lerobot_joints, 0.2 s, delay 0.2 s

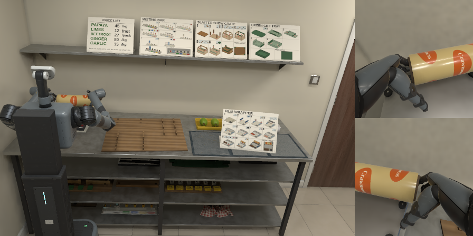R joints 45 25 -23 79 36 -58 47, 767 -110 162, 16 50 -85, 99 -13 11, 66, tips 17 -13 122, 28 95 126, 6 44 75, -13 40 67. L joints 44 26 -13 76 42 -62 34, 768 178 163, 13 -51 -85, -99 -10 -9, 72, tips 17 13 122, 29 -107 123, 6 -44 75, -13 -40 67. Torso joints 676. Base. Camera -1496 -598 1131, 90 -10 -43, -8 -100 6
{"right_j1.pos": 45.2, "right_j2.pos": 25.2, "right_j3.pos": -23.1, "right_j4.pos": 78.6, "right_j5.pos": 35.6, "right_j6.pos": -57.6, "right_j7.pos": 47.4, "right_grip.pos": 69, "right_thumb_x.pos": 16.7, "right_thumb_y.pos": -12.8, "right_thumb_z.pos": 121.9, "right_index_x.pos": 28.0, "right_index_y.pos": 95.3, "right_index_z.pos": 125.6, "right_middle_x.pos": 5.6, "right_middle_y.pos": 43.9, "right_middle_z.pos": 75.3, "right_ring_x.pos": -13.1, "right_ring_y.pos": 40.4, "right_ring_z.pos": 66.7, "left_j1.pos": 43.7, "left_j2.pos": 26.3, "left_j3.pos": -13.0, "left_j4.pos": 76.3, "left_j5.pos": 41.9, "left_j6.pos": -61.9, "left_j7.pos": 34.4, "left_grip.pos": 75, "left_thumb_x.pos": 17.2, "left_thumb_y.pos": 13.4, "left_thumb_z.pos": 121.7, "left_index_x.pos": 29.2, "left_index_y.pos": -106.9, "left_index_z.pos": 123.1, "left_middle_x.pos": 5.6, "left_middle_y.pos": -44.1, "left_middle_z.pos": 75.4, "left_ring_x.pos": -13.1, "left_ring_y.pos": -40.0, "left_ring_z.pos": 66.6, "t1.pos": 676.1, "forward.pos": 0.0, "left.pos": 0.0, "turn_left.pos": 0.0}

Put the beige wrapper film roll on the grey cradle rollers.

{"right_j1.pos": 55.9, "right_j2.pos": 20.2, "right_j3.pos": -25.2, "right_j4.pos": 59.4, "right_j5.pos": 37.9, "right_j6.pos": -50.2, "right_j7.pos": 43.0, "right_grip.pos": 68, "right_thumb_x.pos": 16.7, "right_thumb_y.pos": -12.2, "right_thumb_z.pos": 121.7, "right_index_x.pos": 28.0, "right_index_y.pos": 94.4, "right_index_z.pos": 126.6, "right_middle_x.pos": 5.6, "right_middle_y.pos": 43.9, "right_middle_z.pos": 75.2, "right_ring_x.pos": -13.0, "right_ring_y.pos": 40.6, "right_ring_z.pos": 66.6, "left_j1.pos": 57.6, "left_j2.pos": 24.6, "left_j3.pos": -14.0, "left_j4.pos": 51.4, "left_j5.pos": 49.7, "left_j6.pos": -54.5, "left_j7.pos": 21.6, "left_grip.pos": 76, "left_thumb_x.pos": 17.3, "left_thumb_y.pos": 13.4, "left_thumb_z.pos": 121.9, "left_index_x.pos": 30.2, "left_index_y.pos": -111.7, "left_index_z.pos": 120.7, "left_middle_x.pos": 5.6, "left_middle_y.pos": -44.1, "left_middle_z.pos": 75.3, "left_ring_x.pos": -13.2, "left_ring_y.pos": -40.0, "left_ring_z.pos": 66.7, "t1.pos": 676.3, "forward.pos": 0.2, "left.pos": 0.0, "turn_left.pos": 0.0}
